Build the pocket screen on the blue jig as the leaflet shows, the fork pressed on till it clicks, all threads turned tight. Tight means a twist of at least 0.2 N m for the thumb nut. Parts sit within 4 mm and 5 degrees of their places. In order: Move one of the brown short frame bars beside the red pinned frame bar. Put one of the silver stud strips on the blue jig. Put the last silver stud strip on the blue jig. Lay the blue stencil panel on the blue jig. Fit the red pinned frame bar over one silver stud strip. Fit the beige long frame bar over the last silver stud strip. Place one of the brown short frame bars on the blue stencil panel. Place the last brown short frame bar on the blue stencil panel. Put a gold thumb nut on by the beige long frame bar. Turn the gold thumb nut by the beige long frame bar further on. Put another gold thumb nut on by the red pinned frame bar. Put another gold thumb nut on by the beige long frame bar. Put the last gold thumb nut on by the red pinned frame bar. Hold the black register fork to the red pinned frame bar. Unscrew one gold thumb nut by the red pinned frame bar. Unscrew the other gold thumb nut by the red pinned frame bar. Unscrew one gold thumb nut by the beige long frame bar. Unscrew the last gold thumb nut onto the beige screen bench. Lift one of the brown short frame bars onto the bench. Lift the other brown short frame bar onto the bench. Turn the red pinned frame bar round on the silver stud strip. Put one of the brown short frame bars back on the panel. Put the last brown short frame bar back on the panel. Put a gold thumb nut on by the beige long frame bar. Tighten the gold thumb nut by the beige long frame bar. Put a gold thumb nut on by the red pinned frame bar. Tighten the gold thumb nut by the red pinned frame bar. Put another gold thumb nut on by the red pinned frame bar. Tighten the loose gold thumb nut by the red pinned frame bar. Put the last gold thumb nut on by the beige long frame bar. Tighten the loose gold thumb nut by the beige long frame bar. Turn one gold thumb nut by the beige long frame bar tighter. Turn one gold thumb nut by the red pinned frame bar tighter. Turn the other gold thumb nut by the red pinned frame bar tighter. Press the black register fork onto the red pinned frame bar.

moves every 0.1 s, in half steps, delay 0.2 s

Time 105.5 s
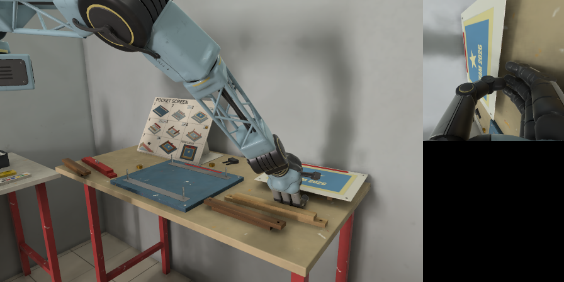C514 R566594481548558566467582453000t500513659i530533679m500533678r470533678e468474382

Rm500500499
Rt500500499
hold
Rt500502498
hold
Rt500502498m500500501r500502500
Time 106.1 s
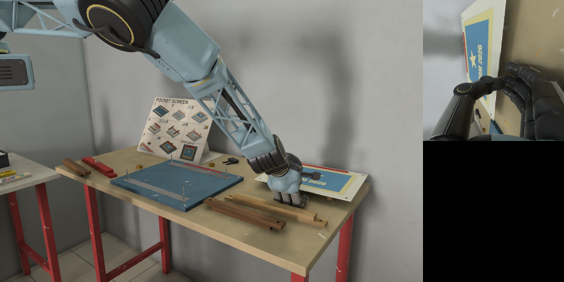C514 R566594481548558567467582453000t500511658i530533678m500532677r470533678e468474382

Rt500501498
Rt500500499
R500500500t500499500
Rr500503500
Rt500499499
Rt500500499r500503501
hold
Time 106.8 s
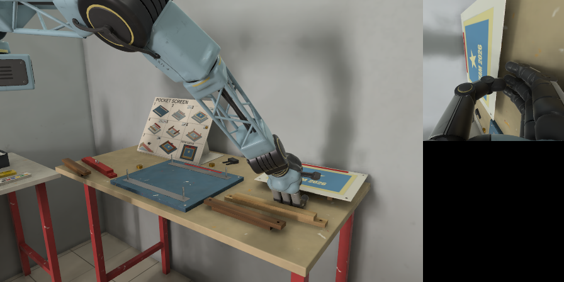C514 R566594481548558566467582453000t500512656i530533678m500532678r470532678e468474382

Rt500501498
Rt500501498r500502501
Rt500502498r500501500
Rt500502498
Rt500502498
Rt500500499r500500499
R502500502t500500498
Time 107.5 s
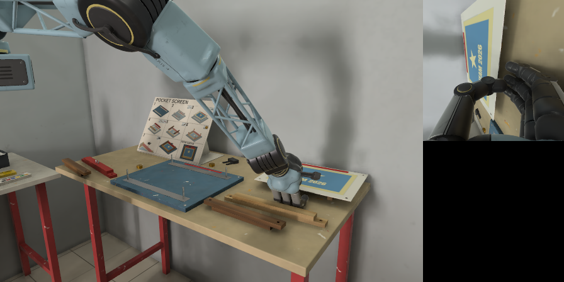C514 R566594481548558566467582453000t500514652i530533678m500532678r470533678e468474382

R510500515r500501499
R521498531502502500500t500500498
R529498544t500501498r500502501
R531500546t500501497r500500501
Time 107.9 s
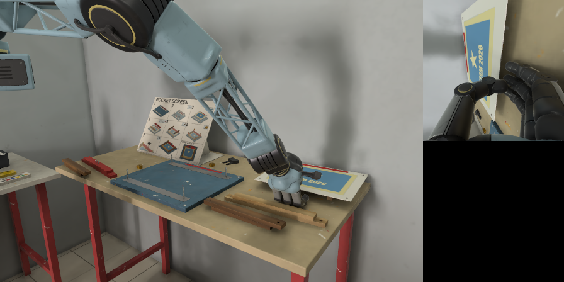C514 R567594482548557567467582453000t500514650i530533678m500532678r470532677e468475383

R531500542t500502497
R526500535t500501497
R516498522t500501497r500499501
Rr500499500
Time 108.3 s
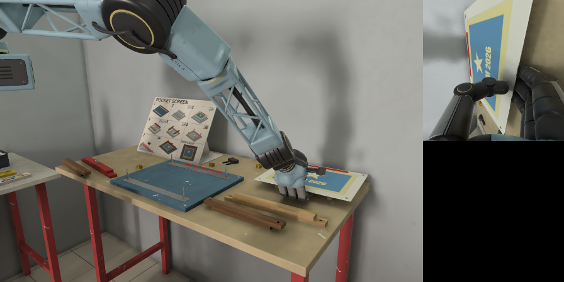C514 R573594491548557567466582454000t500516647i530533678m500532678r470533678e473475392

hold
R500500500t500500499
hold
Ri500496501m500496501r500496501
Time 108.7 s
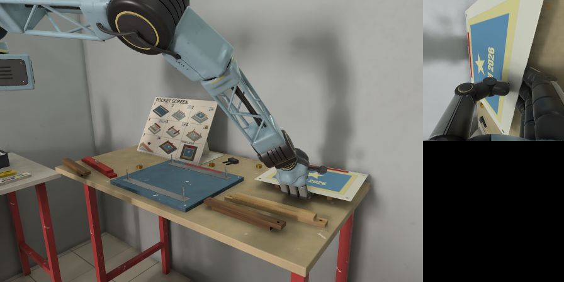C514 R575594493548557567466582454000t500516644i530533678m500532678r470532678e474475395

hold
Ri500496501m500496501r500496501
Rt500500501i500496501m500495501r500495501
Ri500495501m500495501r500495501
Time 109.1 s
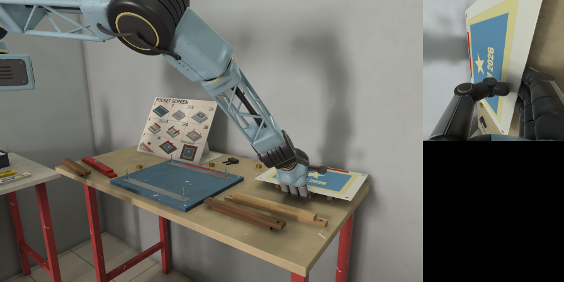C514 R575594493548557567466582454000t500517643i530529679m500529679r470529679e474476395

Rt500500501
Rt500500502i500495501m500495501r500495501
Rm500494500r500494500
Ri500495501
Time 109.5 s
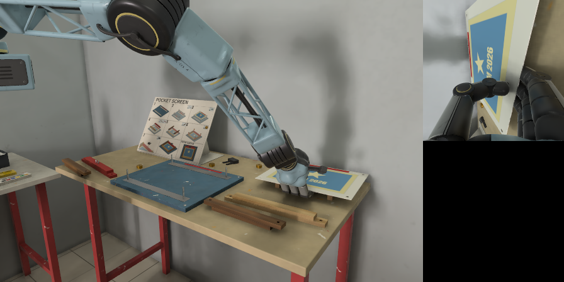C514 R575594493548557567466582454000t500516644i530527680m500527681r470527681e474476395

Rt500503496i500494500
Rt500503496i500494499
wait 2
R498478500
R498454500
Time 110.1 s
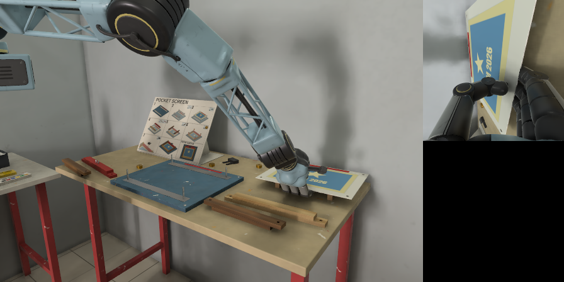C514 R575594493548557567466582454000t500514644i530524681m500524681r470524681e474476395

R488426501
R471418503t500502501
R447428504t500503502
R425450507t500504503
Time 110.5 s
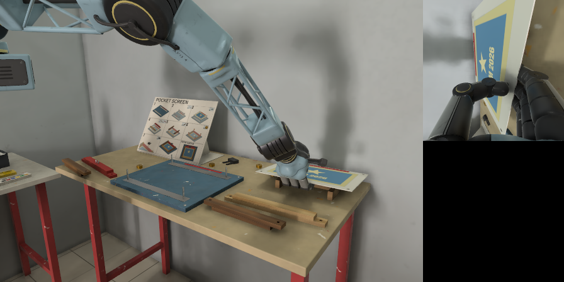C514 R573584493548557566466582454000t500515643i530524681m500524681r470524681e472467389

R406476509502500498500t500505503r500496499
R402488511504500498500t500505497e420614396
R396498510t500502496e417614414
R394496512504500498500e418604430
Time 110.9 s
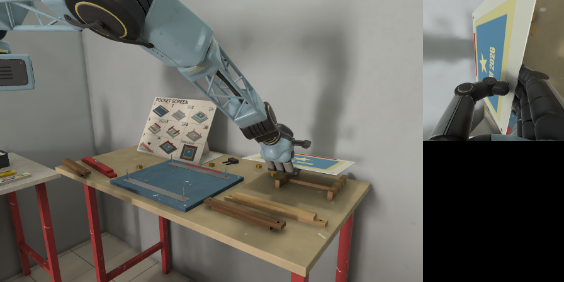C514 R561575494549558566466582453000t500516645i530526681m500526682r470526682e463475373

R392502511504500498500e416606442
R394500512504500496500t500499499e417598452
R394502512504500496500t500499499
R394500512504500498500t500499499e430564466
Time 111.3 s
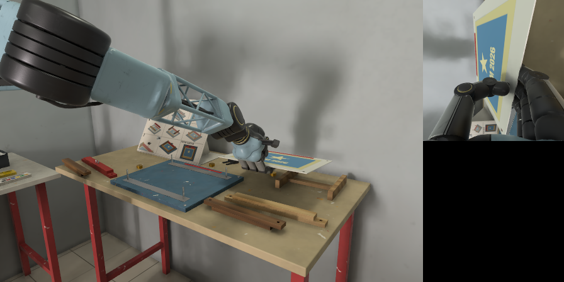C514 R539574496550556566466583455000t500516644i530525681m500526682r470526682e446497358

R394500512504500498500t500500498e445532469
R394500512504500498500t500502499m500496500e459510473
R394500512504500498500t500503501m500496500r500496500e467500474
R394500510504500498500e471498476
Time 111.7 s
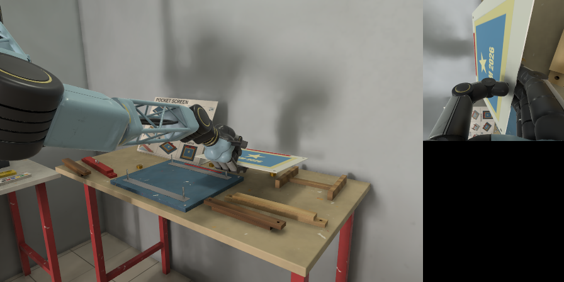C514 R518574498551554567468584457000t500515643i530524681m500524681r470524681e431511351

R394500510e476494479
R394500510502500498500t500501497e474502483
R394500512504500498500t500500498e472508485
R392500511t500499498e475508489
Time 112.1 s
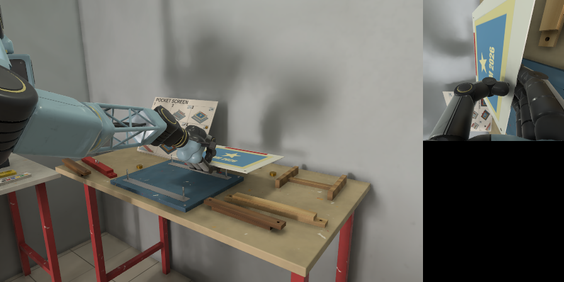C514 R496574500552552568469586459000t500515643i530524681m500524682r470524682e425511346

R394500510502500498500t500500497e489496493
R394502510502500498500t500502497e492498497
R396504512t500504497i500495500m500496500r500496500e496504500
R400508510502500500500e502506504
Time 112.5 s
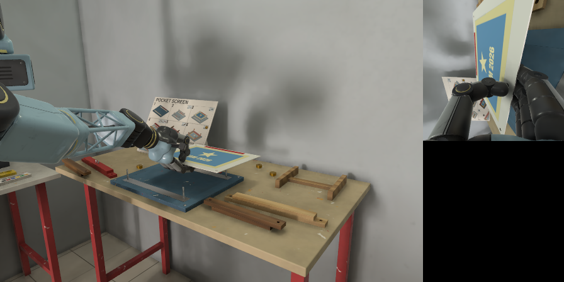C514 R472574502553550568470587461000t500514642i530523681m500523682r470523682e419512343

R418520509502500500500e503512508
R441540507t500503506e511512513
R465550504t500505504e520508518
R486546500t500504504e530496520
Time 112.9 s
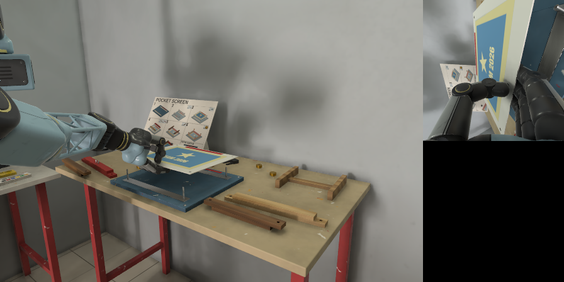C514 R454577503554549569469587462000t500515641i530523682m500523683r470523683e420515344

R496530500t500503501e523494513
Rt500500498e513494508
Rt500498499
R500500500500500500500
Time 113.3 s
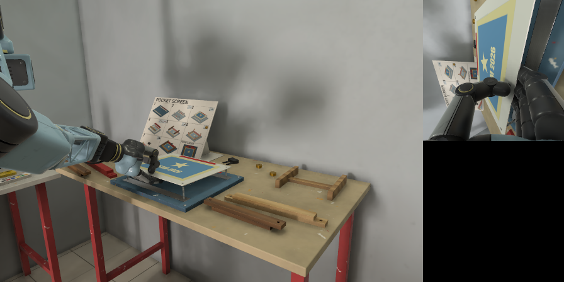C514 R451585504554549569469587462000t500517642i530526683m500526683r470526683e424514347

Rt500500502
hold
Rt500502504e500500500
R498498500504500498500t500502506e500498500
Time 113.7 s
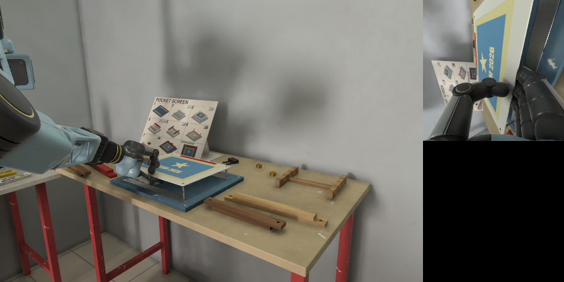C514 R451585504554549569470587462000t500515641i530523682m500523683r470523683e424514347

R498500500504500496500t500503505e504496500
R500504500t500503505e511494505
R502506502502500498500e513494506
R502508500
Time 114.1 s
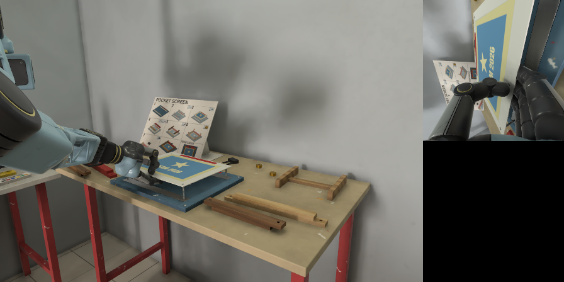C514 R450585504554547570470588463000t500516642i530524683m500525683r470524683e425513347

R500508500
R498508500
R500508500
R500510500t500497500
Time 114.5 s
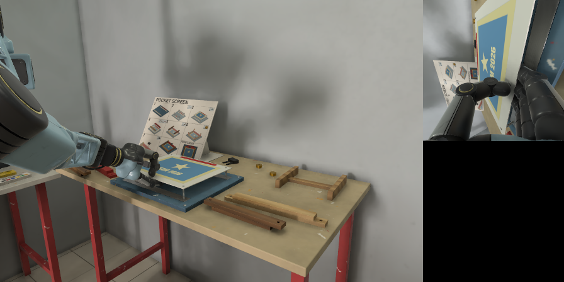C514 R451587504554546570471589464000t500518643i530527683m500527684r470527684e426513348

R500510500t500495501
Rt500494501
Rt500495503
Rt500497504
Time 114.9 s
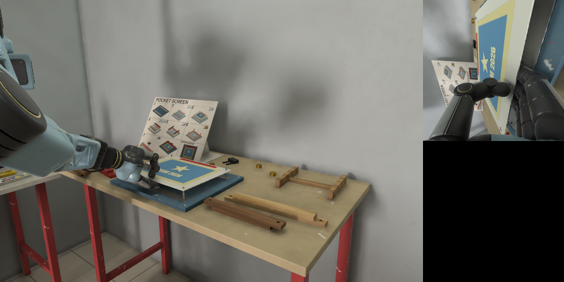C514 R451588504554546570471589464000t500516642i530525683m500525683r470525683e426514348

Rt500501500r500496499
R500500500
hold
R502500498
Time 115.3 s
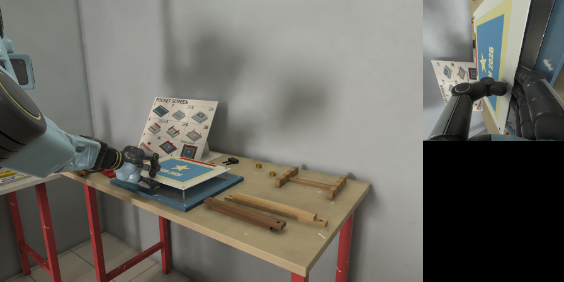C514 R451589504554546570471589464000t500512644i530522682m500522683r470522683e426514348

R502500500
R500500502
R496500504
R494500501
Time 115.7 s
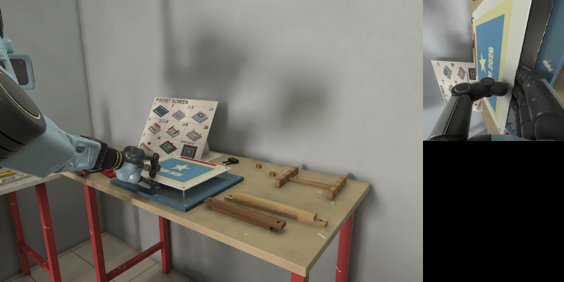C514 R451589504554546570471589464000t500513643i530522682m500522683r470522683e425514348

R494500499
R496502498
R498502496
R500500496
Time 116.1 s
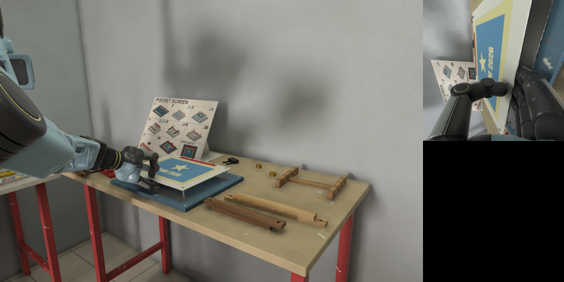C514 R450589504554546570471589464000t500513642i530522682m500522683r470522683e425515348

R502500496
R504500496
R506500499
R506500503
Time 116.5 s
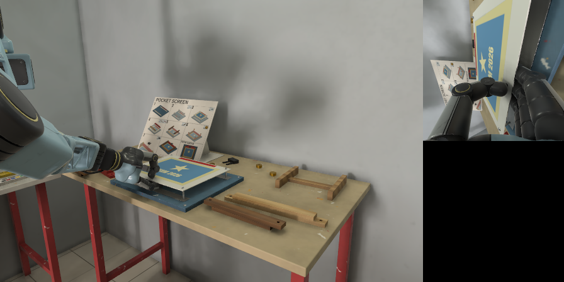C514 R450589503554546570471589464000t500512642i530522682m500522683r470521683e425515348

R501502506e513498508
R499502506e521494511
R498502502e517492508
R498500500e506496501
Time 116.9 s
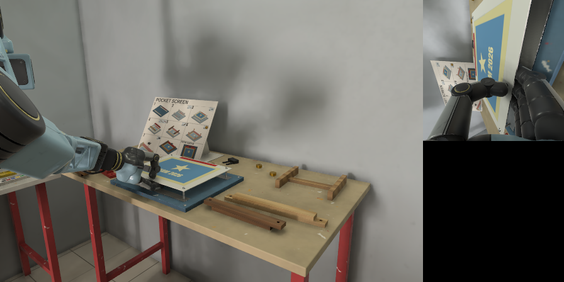C514 R451590504554546570471589464000t500513642i530522682m500522683r470521683e426515349

R498500498e496500498
Re495502495
hold
hold
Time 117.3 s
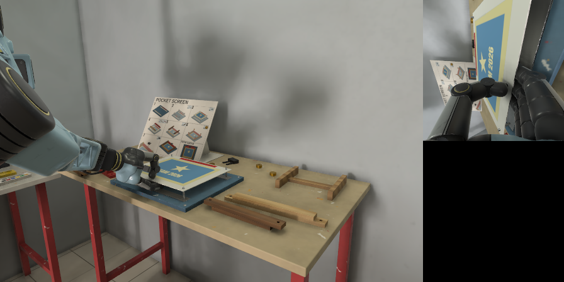C514 R450590504554546570471589464000t500512642i530522682m500522683r470521683e428513349

hold
Rt500505498i500506500m500506500r500506500
Rt500507497
Rt500509497i500505499m500505499r500505499
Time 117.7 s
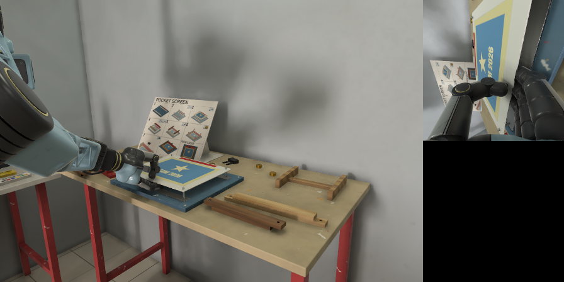C514 R450590504554546570471589464000t500513642i530522682m500522683r470521683e428513349

Rt500508498i500505499m500505499r500505499
R498500500t500505500
Rt500501504i500500499m500500499r500500499
hold
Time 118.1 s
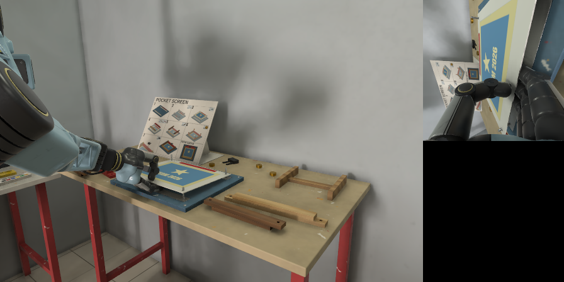C514 R451590504554546570471589464000t500520641i530530682m500530683r470530683e428514349

hold
hold
hold
R491502489
